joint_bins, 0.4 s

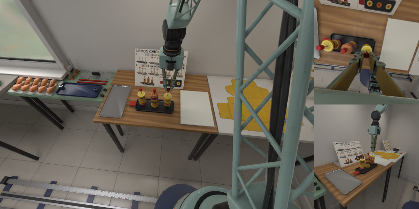R joints -18 31 116 0 33 18, 662 209 215, 0 0 -100, 0 -100 0, 19. Torso joints 163. Camera 56 218 786, 62 7 -78, 11 -99 0

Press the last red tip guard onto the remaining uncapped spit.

128 132 130 128 122 128 15 128
